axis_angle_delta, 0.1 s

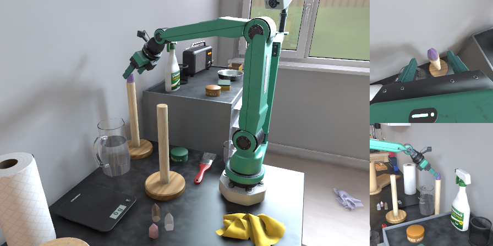R 490 -80 1122, 71 -12 -70, -16 -99 0, 76. Camera -115 823 1398, 35 -84 -42, -92 -39 0

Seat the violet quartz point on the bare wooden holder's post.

position: 0.7 -0.2 -0.7; rotation: -0.64 0.40 0.66 0.1; gripper: 6.3
